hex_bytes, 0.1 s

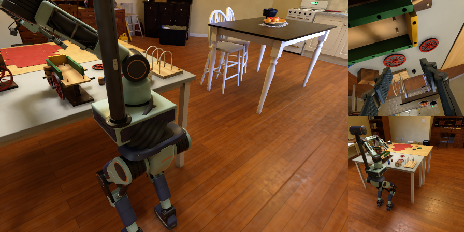R -562 277 1074, 44 73 52, -71 -7 71, 61. Base. Camera 1320, 2 54 84, 100 -3 0

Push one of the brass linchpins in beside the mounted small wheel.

71B7ED8C77F78547C8CB3800800800
